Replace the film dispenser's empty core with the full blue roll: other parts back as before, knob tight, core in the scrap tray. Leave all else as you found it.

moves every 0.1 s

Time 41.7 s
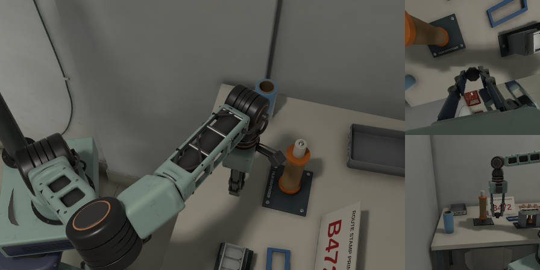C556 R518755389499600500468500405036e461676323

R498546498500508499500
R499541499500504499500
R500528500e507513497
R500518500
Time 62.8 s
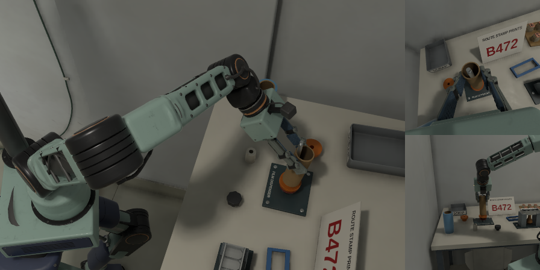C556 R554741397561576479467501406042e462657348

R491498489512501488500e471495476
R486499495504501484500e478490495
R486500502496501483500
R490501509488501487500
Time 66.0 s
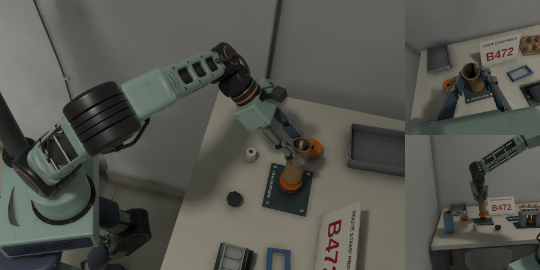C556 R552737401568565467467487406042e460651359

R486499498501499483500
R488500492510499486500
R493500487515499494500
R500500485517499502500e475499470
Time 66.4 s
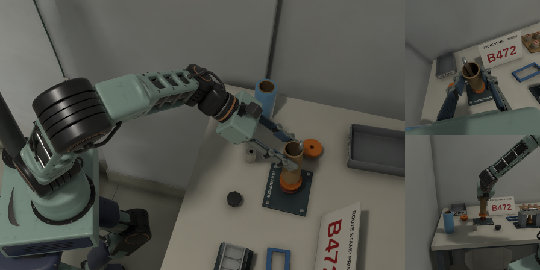C556 R548737398579557476468504405042e451647357

R507499488513500510500e486505472
R512499492507500516500
R514498499499500517500
R513499506491500514500
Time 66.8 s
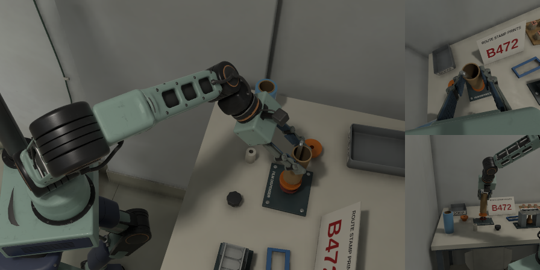C556 R553737396564575482467506406042e450650349

R507501513485499508500
R499501516482499500500
R491499512486499490500
R487499507492499484500
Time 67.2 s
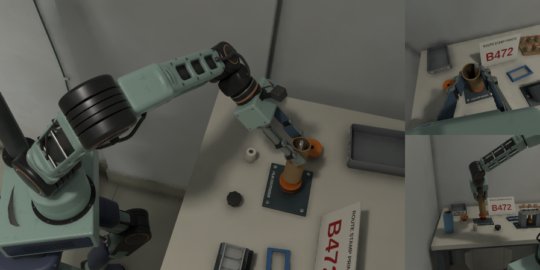C556 R552737401568565467467487406042e459650361

R486499498501499483500
R488500493509499486500
R492500487515499493500
R499500485518499502500
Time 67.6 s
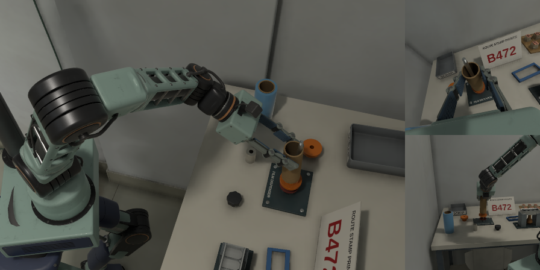C556 R548737398579558478468507405042e449645360

R507499487514500510500
R513498491508500516500
R515498499499500517500
R513499506491499515500
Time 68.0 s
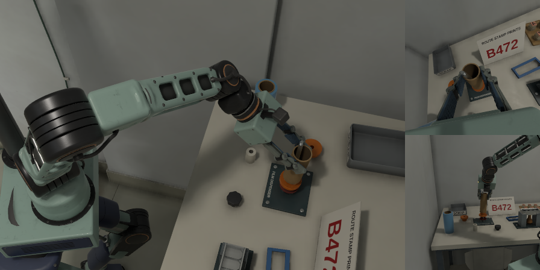C556 R553736396564574482467505406042e448647353

R507500513485499508500
R499500515483499499500
R491499512486499490500
R486499507492499484500
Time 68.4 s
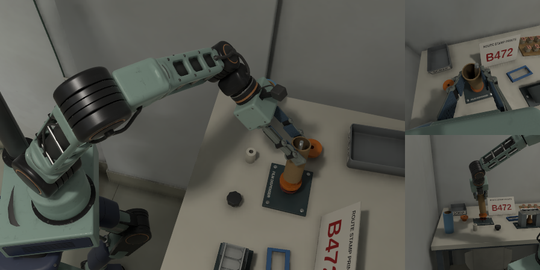C556 R552736401568565467467487406042e457648363

R486499498502499483500
R488500493510499485500
R493500488515499494500
R500501485517499503500
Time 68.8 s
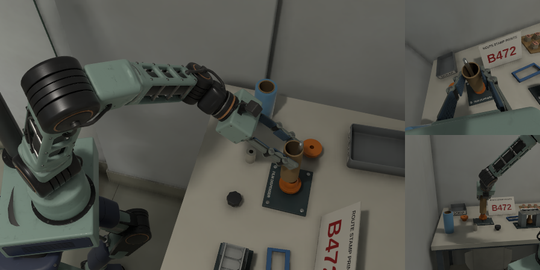C556 R548736398578558478468507405042e446643364

R508499486514500510500
R512498493507500514500
R508499502496500509500
R501499510488500501500
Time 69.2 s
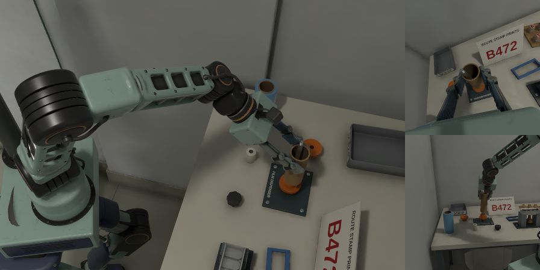C556 R551736396569569480467506406042e445644359

R499499511490500498500
hold
R500500499
hold
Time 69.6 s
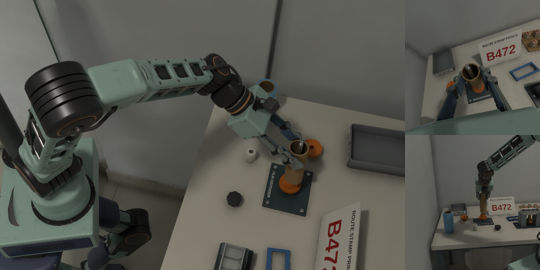C556 R551736398571567476467500406042e448644363

hold
hold
R500487500
R500473500
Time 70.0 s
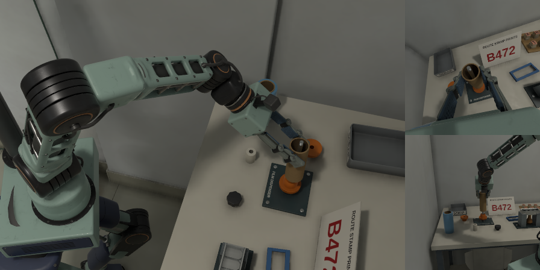C556 R551732398571567476467500405042e446643363

R500465500
R500463500
R500462500
R500461500
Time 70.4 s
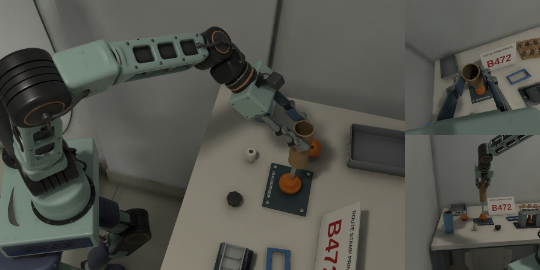C556 R551715398570567476467501405042e436640365

R501462499
R501461499e495501492
R500461500e498501491
R503465501e500501496
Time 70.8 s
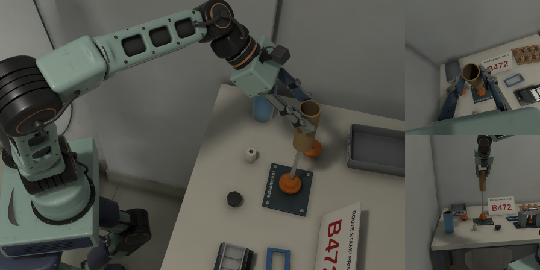C556 R551700398570567476468501405042e433640361

R515481506499499500500e510501507
R530498512499497500500e524503510
R540513516500495500500e538510505
R543522517501494501500
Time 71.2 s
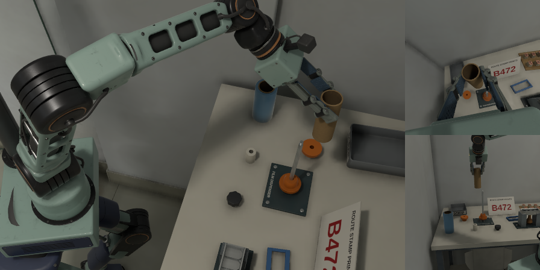C556 R564699403571568480472500404042e443642363

R545527518501494501500
R546528519500494500500
R546528519500494500500
R545527519500494500500
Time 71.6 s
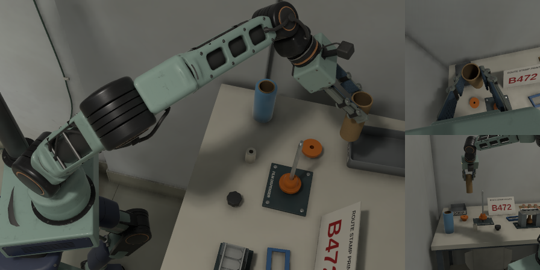C556 R584710412570569486481499402042e466653363

R546528519501494500500
R545526518501494500500
R545527518500494500500
R544528518500495499500
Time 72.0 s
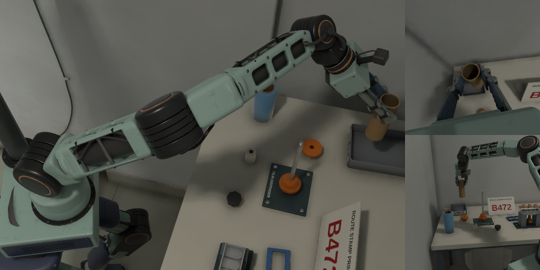C556 R603722420570571492489499401042e484669369

R538531516501495499500
R531536512501496500500
R519540507500497499500
R509543504
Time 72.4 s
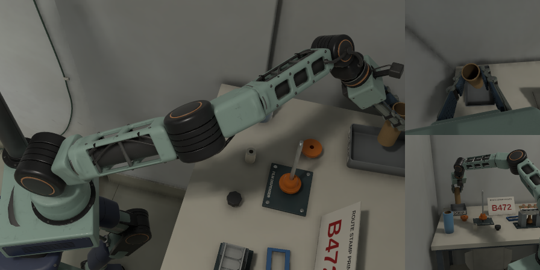C556 R615738425570571495494499400042e495683375

R503541500
R500537500e507516493
R500525500e505513493
R500515499
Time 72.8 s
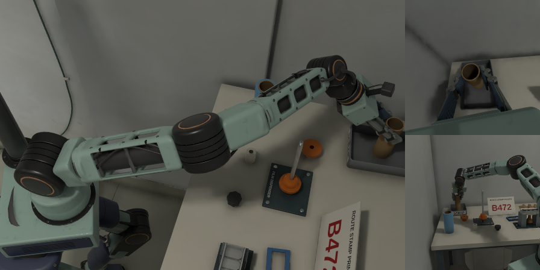C556 R615752425571570495494500400042e498689373

R499507500
hold
hold
hold
R500502501500500501540
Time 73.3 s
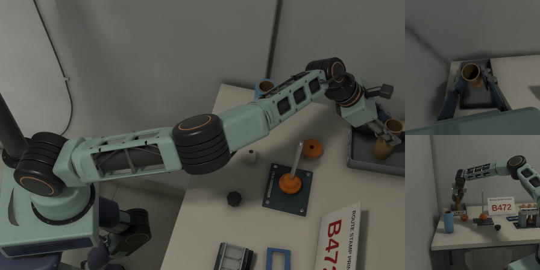C556 R615752425571570495494500400042e498689373

R500502501500500501540
R500501500500500500540
R500499500500500500536
hold
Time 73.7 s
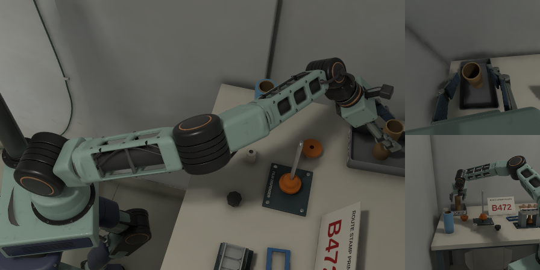C556 R615753425571571495494500400086e498690373

hold
hold
hold
R494494500
R484485501
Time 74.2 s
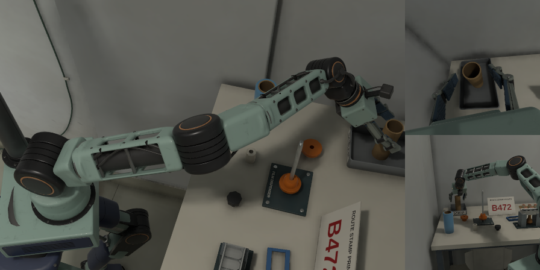C556 R614752425571571495494500400088e498689372

R472479503500496499500
R461482506500490499500
R457487507500486500500
R457493509500484500500
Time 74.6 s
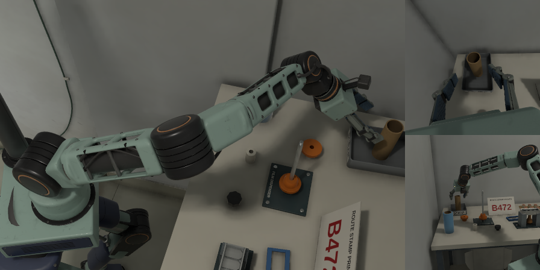C556 R599744427572569504506500400088e489676362

R458497510501482500500
R457498510501481500500
R458497510500482500500
R458498511500482500500
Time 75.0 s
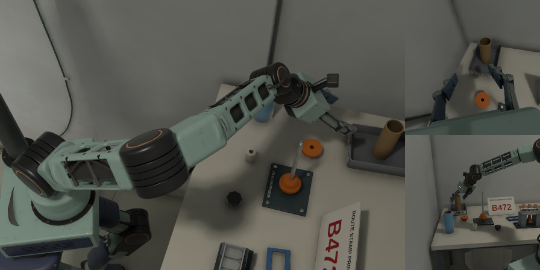C556 R580743431569568523532499405088e478669350

R458498511501481500500
R458497510501481500500
R457497510501481500500
R457498510501481500500e484508471
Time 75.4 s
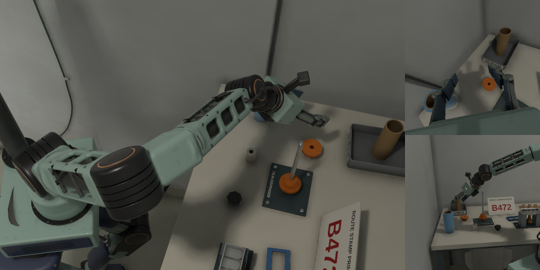C556 R561742435561567542557499418088e468667339

R458498510501481500500e488515470
R458498511501481500500e491521469
R457498511501482500500e494527469
R457498510501481500500e496531470
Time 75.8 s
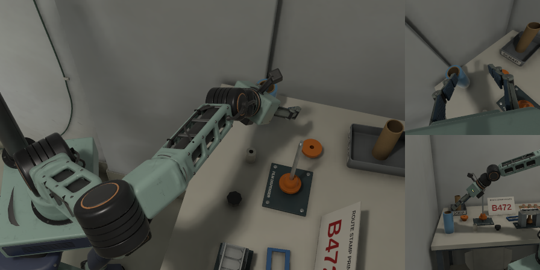C556 R543741440548567557577500436088e464674327

R466501511501484500500e501528478
R480506513501489500500
R491507511501493500500
R496504506
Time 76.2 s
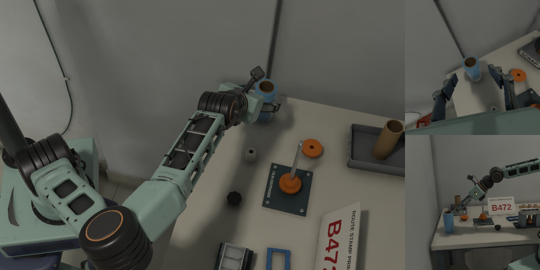C556 R533743444538566565587500451088e465683322

hold
hold
hold
hold
hold
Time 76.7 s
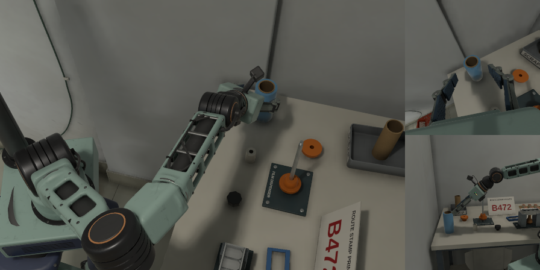C556 R532743444537566566587500451088e466683321

R506509507
R512519514
R515524520
R513523521
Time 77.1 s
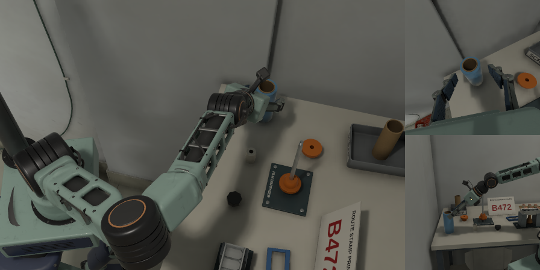C556 R537751451537566566587500451088e472683327

R510518518
R507513514
R504507507
hold
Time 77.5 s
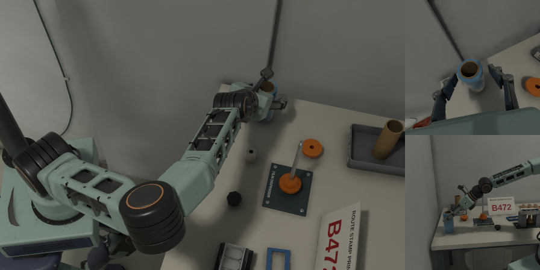C556 R540756456537566566587500451088e478683334

hold
hold
R500500500500500500460
R500500500500500500460
R500500500500500500460
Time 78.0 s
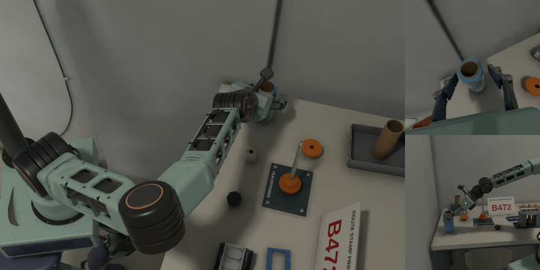C556 R540756456537566566587500451081e478683334

R500500500500500500460
R500500500500500500460
R500500500500500500460
R500500500500500500490
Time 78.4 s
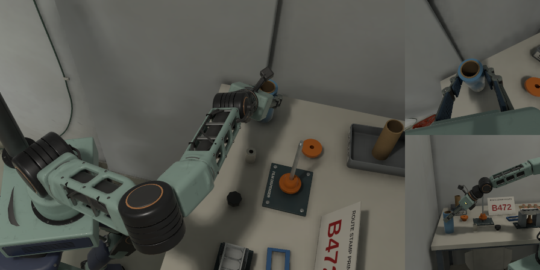C556 R540756456537566566587500451057e478683334

R500500500500500500490
R500500500500500500490
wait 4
R501485498500502500500
R502469494500504500500
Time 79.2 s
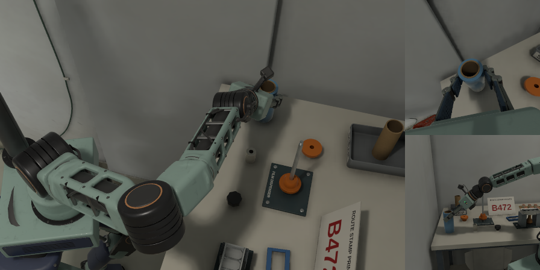C556 R540753456538566565587500450057e477682334

R502461486500509500500
R505461478500515500500
R505463474500518500500
R506466474500519500500e465465507
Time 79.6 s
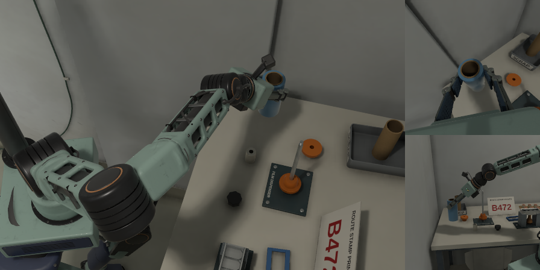C556 R542737447550566556575500434057e464667334

R506468473500519500500
R506468472500519500500
R506468472500519500500
R507467472500520500500
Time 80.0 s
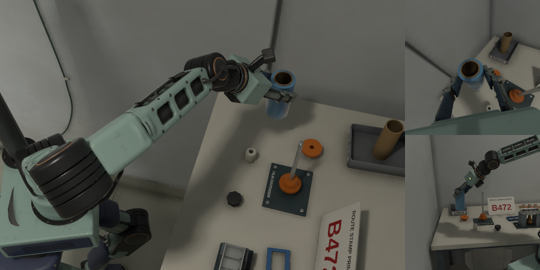C556 R544723435564566540553500415057e449655338

R506468472500520500500
R506468472500520500500e477484513
R506469472500519499500e482487513
R506471472499519499500e483487515
